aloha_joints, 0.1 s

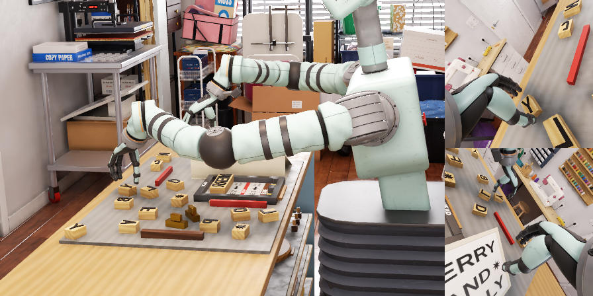R joints 73 65 -48 115 91 -90 72, 539 -164 119, 0 0 -100, 94 34 0, 52, tips 13 7 104, 18 72 105, 3 72 106. L joints 83 29 -53 61 81 -73 39, 687 45 52, -1 0 -100, -89 47 1, 53, tips 13 -6 105, 18 -72 106, 3 -72 106. Torso joints 199. Base. Camera 43 1784 617, 21 -94 -26, -98 -21 -3
[1.457, 0.513, -0.929, 1.061, 1.409, -1.279, 0.672, 0.66, 0.013, -0.006, 0.105, 0.018, -0.072, 0.106, 0.003, -0.072, 0.106, 1.281, 1.127, -0.830, 1.999, 1.582, -1.566, 1.248, 0.65, 0.013, 0.007, 0.104, 0.018, 0.072, 0.105, 0.003, 0.072, 0.106, 0.199, 0.000, 0.000, 0.000]

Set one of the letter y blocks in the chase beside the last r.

[1.454, 0.514, -0.931, 1.068, 1.400, -1.271, 0.675, 0.66, 0.013, -0.007, 0.105, 0.018, -0.072, 0.106, 0.003, -0.072, 0.106, 1.281, 1.126, -0.830, 1.998, 1.582, -1.566, 1.247, 0.65, 0.013, 0.007, 0.104, 0.018, 0.071, 0.105, 0.003, 0.071, 0.106, 0.199, 0.000, 0.000, 0.000]
